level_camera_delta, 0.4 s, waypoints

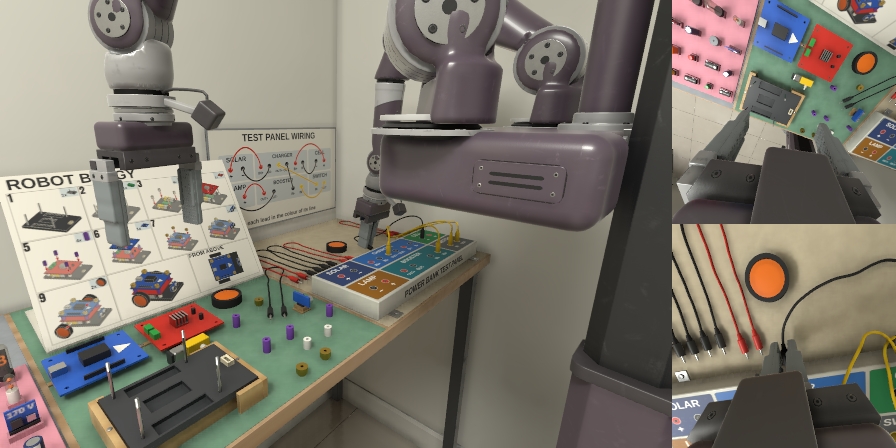R 82 313 928, -16 98 13, 67 1 74, 11. L -221 125 437, -1 100 0, 47 0 88, 94. Base. Camera 358, 0 27 96, 100 -1 0

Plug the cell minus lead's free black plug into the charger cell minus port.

R510485490500500500499 L501500500 B500500500
